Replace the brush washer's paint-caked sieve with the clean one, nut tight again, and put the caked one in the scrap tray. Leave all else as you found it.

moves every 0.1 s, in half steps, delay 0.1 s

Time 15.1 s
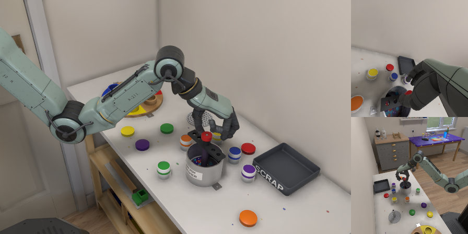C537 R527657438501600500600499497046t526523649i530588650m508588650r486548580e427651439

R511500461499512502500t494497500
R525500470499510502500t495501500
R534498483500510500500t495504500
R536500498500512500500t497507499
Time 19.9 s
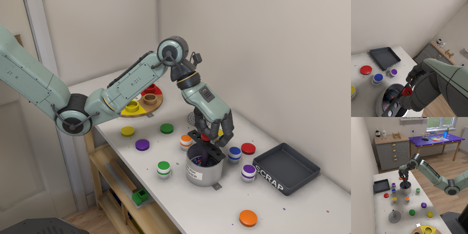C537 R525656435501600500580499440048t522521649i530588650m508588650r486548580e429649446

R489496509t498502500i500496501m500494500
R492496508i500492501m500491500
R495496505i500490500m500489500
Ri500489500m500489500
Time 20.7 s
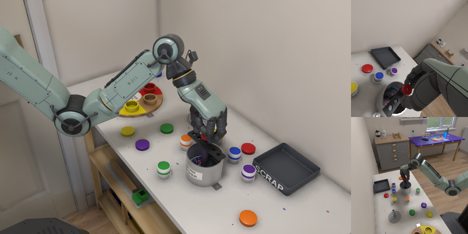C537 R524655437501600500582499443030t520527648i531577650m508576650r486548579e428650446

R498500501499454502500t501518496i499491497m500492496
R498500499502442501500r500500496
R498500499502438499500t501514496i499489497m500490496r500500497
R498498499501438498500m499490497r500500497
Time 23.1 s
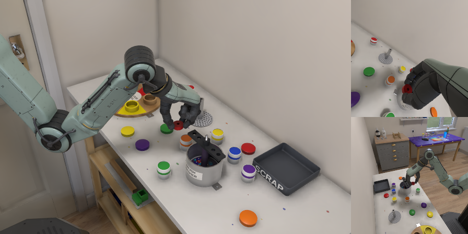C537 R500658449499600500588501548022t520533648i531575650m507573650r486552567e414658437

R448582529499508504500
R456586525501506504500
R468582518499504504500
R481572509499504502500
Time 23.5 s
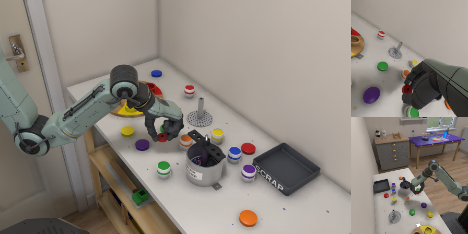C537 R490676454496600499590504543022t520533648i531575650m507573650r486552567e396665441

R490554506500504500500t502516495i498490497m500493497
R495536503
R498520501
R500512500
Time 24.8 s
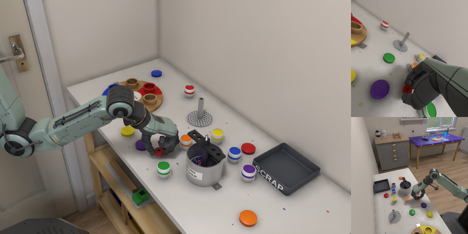C537 R489690454498600498591503542022t520533648i531575650m507573650r486552567e387667442

R500508500t501512497i499492498m500494498
R500504500t500504499i499497499m500498499
Rt500499500i500501500m500501500
R500502500
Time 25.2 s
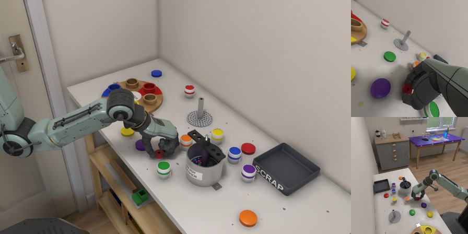C537 R489691454498600498591503542024t520532648i531575650m508573650r486552567e386668442

Ri500501500m500501500
Rt500499500i500501500m500501500
Rt500497500i500503500m500503500
Rt500493500i500509500m500510500r500498503
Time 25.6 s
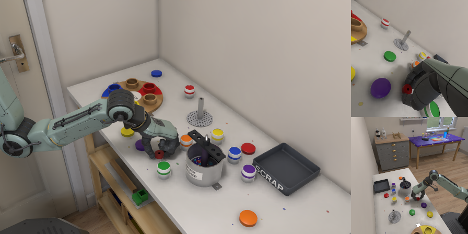C537 R489692454498600498591503542027t520530648i531577650m508575650r486552567e386668442

Rt500492501i500510500m500512500r500497507
Rt500495501r500497509
Rr500498508
R500496500t500501500r500499506
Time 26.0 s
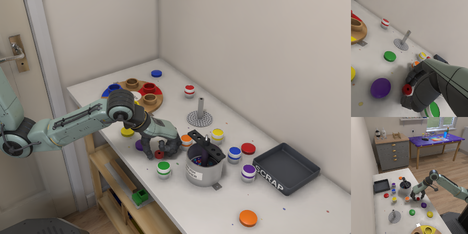C537 R489692454498600498591503542045t520523649i531587650m508587650r486549575e386668442

R500486500
R500470500
R502450499500502500500
R505432497500506500500t499502500i500498500m501498500
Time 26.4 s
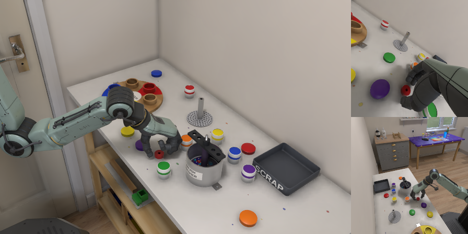C537 R489687454498600498591503542045t520524649i531587650m508588650r486548579e389667442

R510416493500508500500t499505500i500496500m501496500
R520406489500510500500t500504500i500498500m500498500
R532406484500514500500t500501500m500499500
R541412480500514500500i499500500
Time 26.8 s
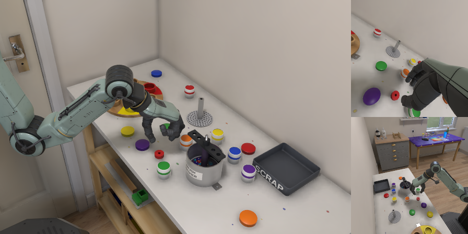C537 R492668452499600499594502535038t519528649i531585650m508585650r486548579e402663441

R551420475502514501500t500505499i499497499m500497499r500500499
R559428469502514499500t500501500i500499500m500498500r500500501
R569444461501514498500t500502500i500499500r500501500
R578462459499514498500t501507499i500497500m500497499r500501498
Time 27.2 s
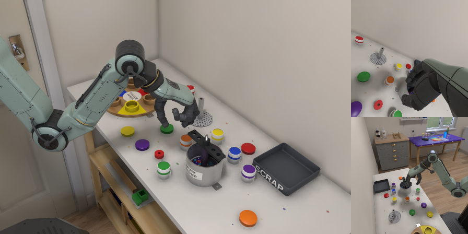C537 R504651446499600500597501525035t520530648i530583650m508583650r486548579e420655438

R578488459499514498500t500501500i501500500m500499500r500501500
R570514464501512498500t500499500i501500500m500501500r500500501
R551538473501508498500i500501500r500499502
R532548482499506498500
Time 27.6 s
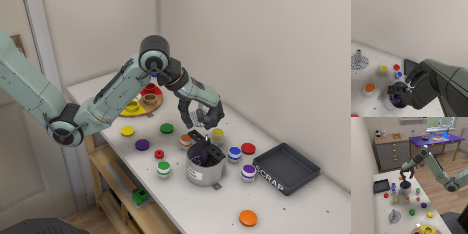C537 R521650438499600500599501515033t520531648i531583650m508582649r486549579e428650436

R514546494
R502536501t500501500i500499500m500499500
R498524501t500504500i500496500m500495500
R500516500t500508500i500492500m500492500
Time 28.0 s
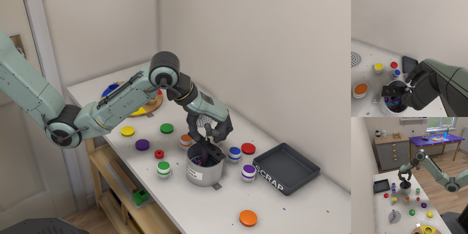C537 R523659436500600500599500513034t520530648i531582650m508583650r486548580e425652436

R500508500t500510500i500490500m500489500
Rt500510500i500490500m500490500
Rt500504500i500496500m500495500
Rt500499500i500499500m500500499
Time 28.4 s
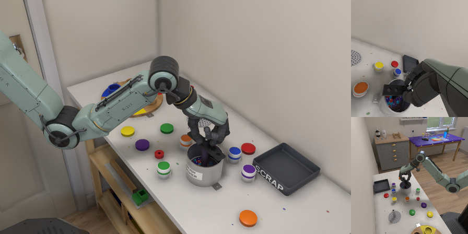C537 R524660436500600500599500513014t519539649i531573650m508571650r486548580e425652436

R500498500t501504498i499498498m500499498r500500498
R500486500t501510497i499495498m500496498r500500496
R500468500t502514496i499493498m499494498
R500446500i499493498r500500496
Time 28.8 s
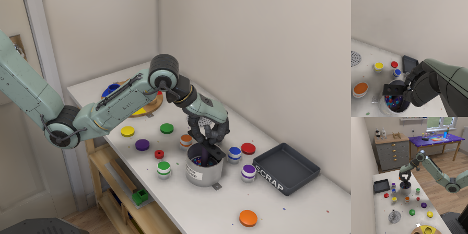C537 R524657436500600500599500513013t520540648i531573650m508571649r486548577e426651436

R499432498t501512496i499492498m499494498r500500497
R494428486m500494498r500500497
R488436470r500501497
R482458453i498492498r500501497
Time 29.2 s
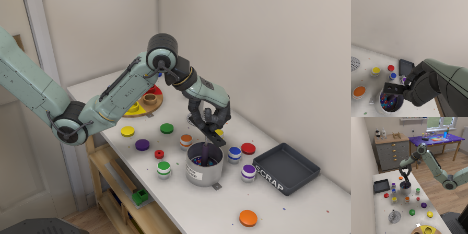C537 R522642433500600500599500513011t520541648i531572650m508570649r486548573e433646433

R478486444
R477526440r500501497
R479560440
R481584449500502500500
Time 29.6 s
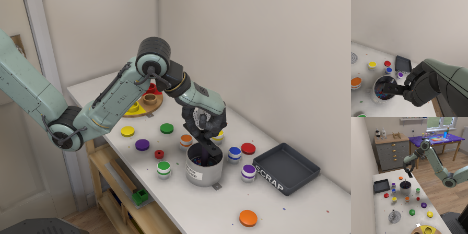C537 R518646420500600500599500513011t520541648i531572650m508570649r486550569e428648427

R483596458m500495498r500501498
R486602467500502500500
R489600472
R493592479
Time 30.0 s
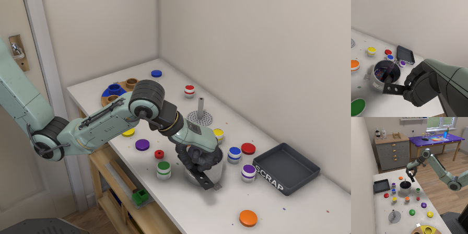C537 R515668412500600500599500512011t520541648i531572650m508570649r486551568e416656427

R494582486
R496560493
R498540499
R500522500
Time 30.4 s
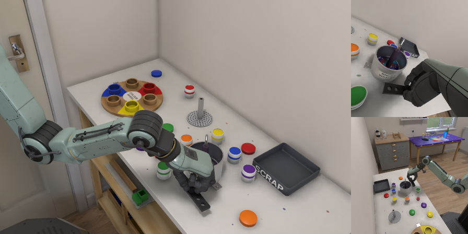C537 R514682410500600500599500512011t520541648i531572650m508570649r486551568e410659428

R500514500
hold
hold
Rt500512497i499492497r500501500
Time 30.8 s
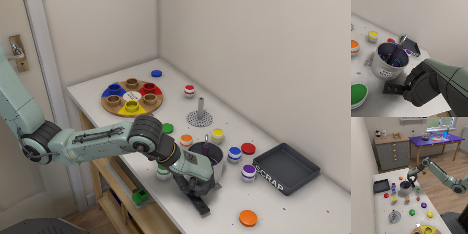C537 R514684410500600500599500512011t520541648i531572650m508570649r486551568e410659428

hold
R500500500
R500506500503494497500
R498514499504488493500
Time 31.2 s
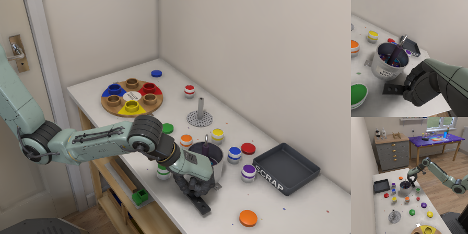C537 R514685410501600501599499514011t519540648i531571650m508570649r486552568e409660428

R499518498504490493500
R499520498504492495500
R500516500
R500510500501498498500t500510497i499495498m500497499
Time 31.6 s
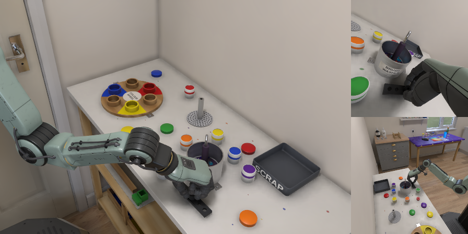C537 R514689410505600503598495520011t519540648i531571650m508570649r486552568e407660427

R500506500t500503499i500498499m500499499
Rt500499500i500501500m500501500
hold
Rt500499500i500501500m500501500
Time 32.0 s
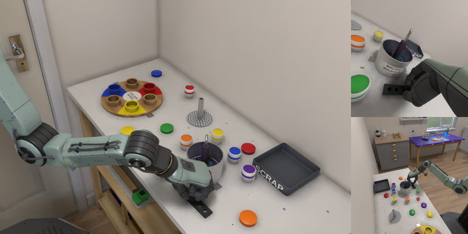C537 R514689410505600503598494520014t519539648i531573650m508571649r486552568e407661427

Rt500499500i500501500m500501500
Rt500497500i500503500m500503500
Rt500493500i499508500m500509500r500499503
Rt500491500i499510500m500511500r500499506
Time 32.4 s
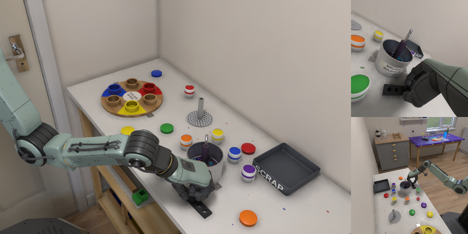C537 R514689410505600503598494520021t519536648i531576650m508575649r486552568e407661427

Rt500494500i500507500r500499506
Rt500497500i500503500r500499507
R500498500r500499506
R500488500r500498505
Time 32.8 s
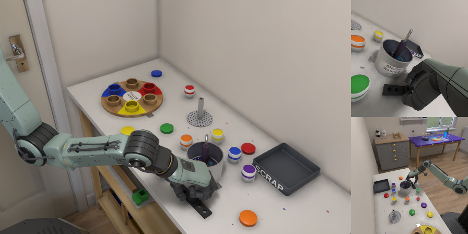C537 R514689410505600503598494520034t519530648i531583650m508583649r487550577e407661427

R499472502
R499454504495496496500
R498440508490492493500r500500501
R496430515484486491500t501503500i500499500r501500500
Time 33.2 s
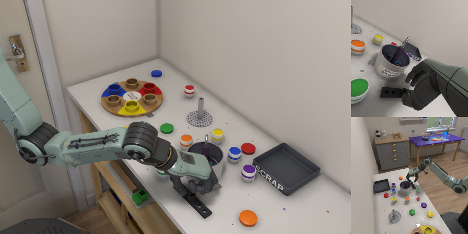C537 R514680410508600500597492523035t519529648i531583650m508583649r487548579e408660427

R494428523479480488500t500500501r500500501
R492432527475480485500t500502500r500500499
R492436529475478485500t500499500r499500500
R490440535473476486500m500499501
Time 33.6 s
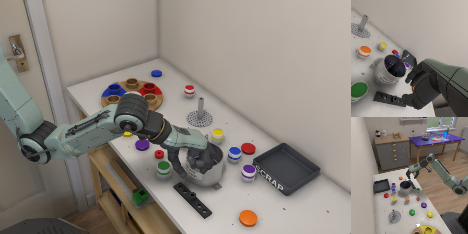C537 R513664416521597484591487540033t519531649i531582650m508583649r487549579e408660430

R492446537473478486500i500501500
R490452543473478484500
R489456547473476484500
R489464553473476484500
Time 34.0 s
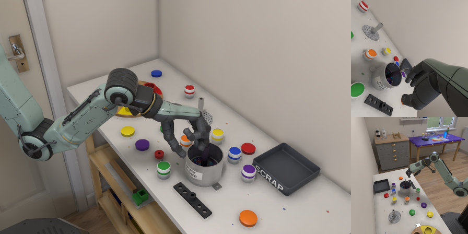C537 R511653424536588469580487558034t519530648i531583650m508582650r486549579e406662434

R490478557473476484500
R493500560473476484500
R498520560473478484500
R505544549473478484500
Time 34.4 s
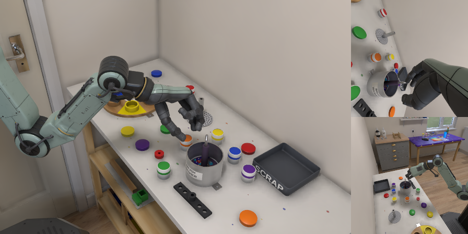C537 R510651437553575460567492573034t519530648i531583650m508582650r486549579e398665440

R513560535475478485500
R522566517479482486500
R531562500483484487500
R532550488490488491500
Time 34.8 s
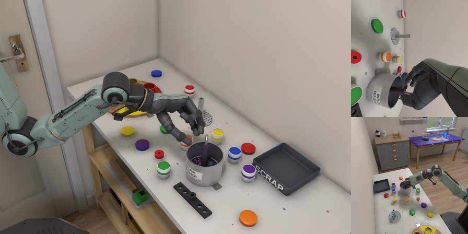C537 R516664441566561456556499583034t519530648i531583650m508582650r486549579e388667442

R530536481495494496500
R524524482
R518518486t500501500i500499500m500497499
R513512491t500505500i500495500m500494499
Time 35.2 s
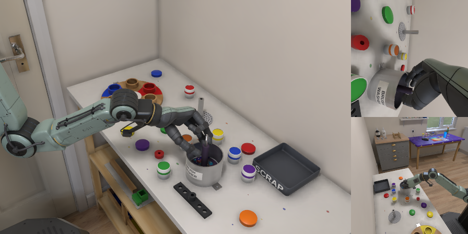C537 R521670438568559457553500585033t519530648i531583650m508582650r486549579e390667441

R510506494t500508500i500492500m500491500
R505502497t500510500i500490500m500490500
Rt500510500i500490500m500496500
Rt500503500i500495500
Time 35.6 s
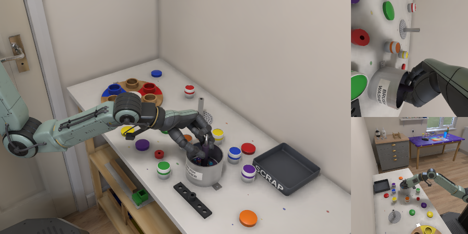C537 R523671437568559457553500585015t519539649i531574650m508573650r486549579e391667441

Rt500500499i500499499m500498499
R500498500t501505498i499497498m500495498r501500498
R501488498t501510497i499495498m500493498r501500496
R498474499t501511497
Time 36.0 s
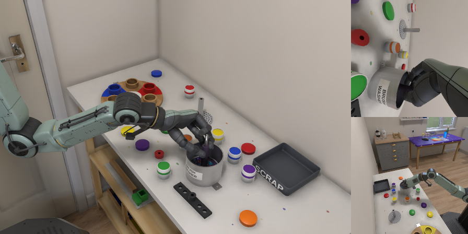C537 R523670437568559457553500585014t520540648i531573650m508572650r487549578e391667441

R498452499t501511497i499494499m500494498r500500496
R498434499i499493498m499493497r500500497
R498420499r500500497
R500416500r500500497
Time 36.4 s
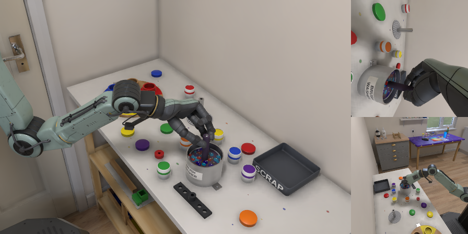C537 R522657437568559457553500585013t520540648i531573650m508572650r487549573e397665440

R500410500
R500412500t501511497m500494498r500501497
R500424500
R504440499
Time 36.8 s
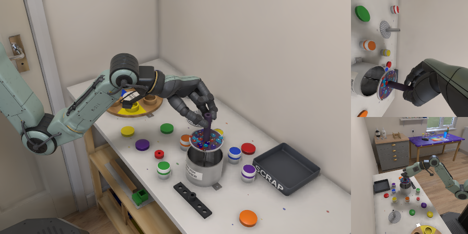C537 R522639437568559457553500585013t520540648i531573650m508571650r487549570e408661439

R520460502500502500500r499501498
R539478503500504500500
R561496505500506500500
R579510506500506500500r500502499
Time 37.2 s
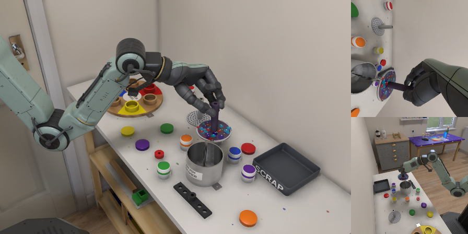C537 R531633438567559455556500583013t520540648i531572650m508571650r486550568e418656440

R592524505499508498500
R598534507499510498500
R598542507501510498500
R595546508501510498500
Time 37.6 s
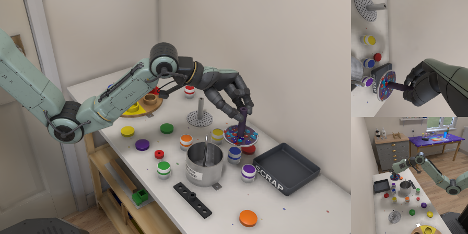C537 R552640439563559450562500579013t520540648i531572650m508571650r486552567e428650442

R592548507501510498500
R587550508501510498500
R581550506499508498500
R573548506499506498500
